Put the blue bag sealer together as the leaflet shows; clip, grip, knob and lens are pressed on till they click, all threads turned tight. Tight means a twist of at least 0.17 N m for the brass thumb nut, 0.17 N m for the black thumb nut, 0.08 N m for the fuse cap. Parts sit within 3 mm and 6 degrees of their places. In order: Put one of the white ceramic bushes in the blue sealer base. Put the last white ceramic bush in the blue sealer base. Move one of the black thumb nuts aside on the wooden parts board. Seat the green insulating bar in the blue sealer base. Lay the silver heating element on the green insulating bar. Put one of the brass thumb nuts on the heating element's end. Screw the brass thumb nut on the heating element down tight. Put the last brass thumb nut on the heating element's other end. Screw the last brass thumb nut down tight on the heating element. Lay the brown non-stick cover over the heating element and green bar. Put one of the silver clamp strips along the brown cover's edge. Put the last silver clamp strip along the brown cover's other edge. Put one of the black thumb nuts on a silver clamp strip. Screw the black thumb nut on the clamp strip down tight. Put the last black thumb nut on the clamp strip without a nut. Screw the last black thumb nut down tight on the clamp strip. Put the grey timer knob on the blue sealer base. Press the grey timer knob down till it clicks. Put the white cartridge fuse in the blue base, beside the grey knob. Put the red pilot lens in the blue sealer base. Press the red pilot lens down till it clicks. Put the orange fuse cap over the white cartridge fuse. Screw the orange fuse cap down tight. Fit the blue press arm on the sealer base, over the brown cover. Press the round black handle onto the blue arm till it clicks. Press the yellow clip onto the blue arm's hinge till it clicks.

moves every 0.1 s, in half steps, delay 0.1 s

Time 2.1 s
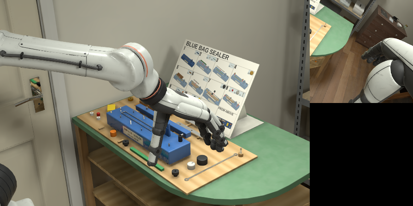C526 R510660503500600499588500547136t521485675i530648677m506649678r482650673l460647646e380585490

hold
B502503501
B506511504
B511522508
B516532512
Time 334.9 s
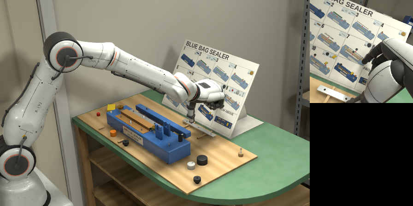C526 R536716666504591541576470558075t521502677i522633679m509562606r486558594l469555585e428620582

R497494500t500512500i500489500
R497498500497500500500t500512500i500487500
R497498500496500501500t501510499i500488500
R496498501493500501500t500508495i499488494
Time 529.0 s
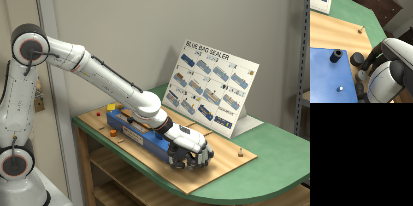C526 R518739600502600500600498501019t524538655i524595657m509562605r486557594l470556585e408609571

Ri500495500
Ri500495500
Ri501495500
Rt499497500i500499500
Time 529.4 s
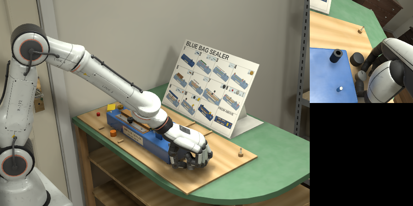C526 R518739600502600500600498501012t525543655i525590657m509562605r486557594l470556585e408609571

Rt500500499i500498499m500500499r500500499l500500499
Rt500503498i500497498m500500496r500500496l500500497
Rt500507498i501493497m500500495l501500496
Rm500500495r500500496l501501496
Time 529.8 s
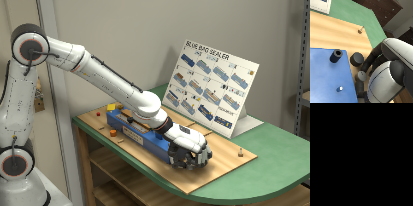C526 R518739600502600500600498500012t524542654i525588656m509562602r486557591l470556583e408609571

Rt501506499i501494498m500500495r500500496l501501496
Rm500500496r500500496
Rm500500496r500501496l500501497
Rm500500496r500501496l500501497
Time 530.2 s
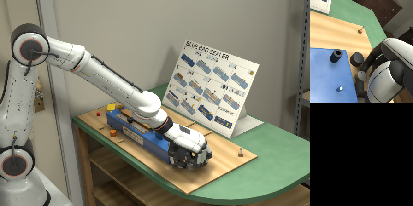C526 R518739600502600500600498501010t524543655i525587656m509562596r486557586l470557578e408609571

Rm500500496r500501496l500501497
R499494499m500500496r499501496l500501497
R499488499
R499474499m500502498r499502498l500501498
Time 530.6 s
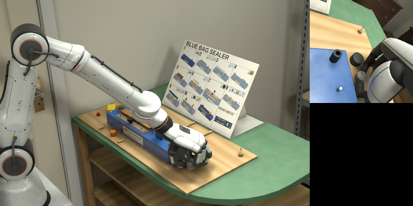C526 R518738600502600500600498500010t525543655i525587656m509562591r486558582l469558574e408609571

R497460500
R491446505
R481436512t500506498m500501499r500502499
R465436525
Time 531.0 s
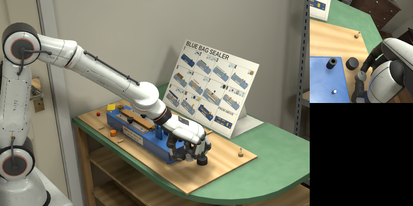C526 R517727602503600500600497500011t524543655i525587656m509564590r486560580l469559573e400607569

R448446538
R438462545
R440480544
R452492534500498503500
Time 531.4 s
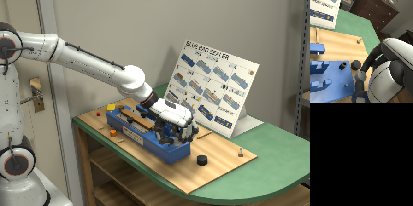C526 R505718610503600500600497500012t524543655i525587656m509564589r486561580l469559572e388606566

R473500521
R487506510
R496512504
R499512501
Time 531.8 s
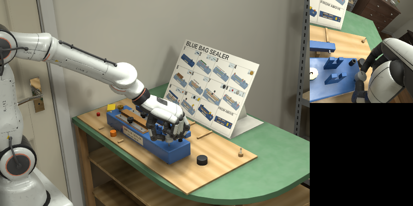C526 R501719613502600500600498501012t524543655i525587656m509564589r486561580l469559572e387605565

hold
R499502499
hold
hold
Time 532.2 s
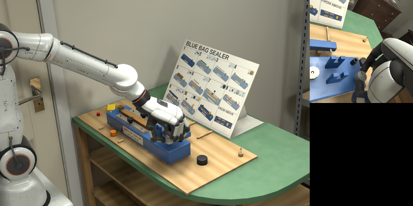C526 R501720613502600500600498501012t524543655i525587656m509564589r486561580l469559572e387606565

R499500499
R499502499
R499506499501502499500
R499508499
R499506499500500500500
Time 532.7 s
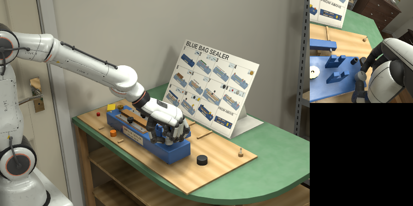C526 R501721613502600500600498500012t524543655i525587656m509564589r486561580l469559572e388606566

hold
R500500500
hold
R499500499
hold
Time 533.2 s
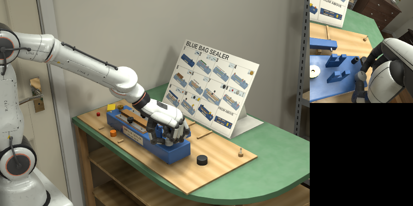C526 R501722613502600500600498500012t524543655i525587656m509564589r486561580l469559572e388606566

hold
hold
R500502500
R500504500
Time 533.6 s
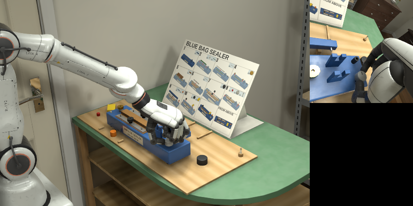C526 R501722613502600500600498500012t524543655i525587656m509564589r486561580l469559572e388606566

R500506500
R499506499
hold
hold
